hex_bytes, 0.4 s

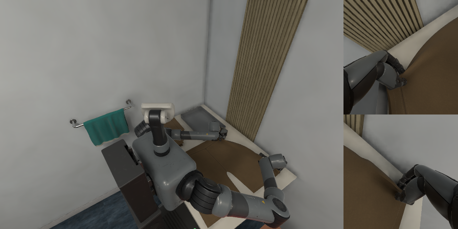R 607 1017 595, 0 100 -1, 82 1 57, 13, tips 16 29 123, 25 59 125, 6 59 125, -14 58 121. L 328 1016 870, 1 100 -1, -75 0 -66, 12, tips 17 -29 124, 25 -59 125, 6 -58 125, -13 -57 122. Base. Camera 1034, -5 64 76, 100 8 0

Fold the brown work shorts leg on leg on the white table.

7FF7C57FF800800800FFF8028428007F97AB7FA8007A77F78097A18037FE83C803800800800FFF7F879C7FD7F78667F880085D8068078477FF800800800
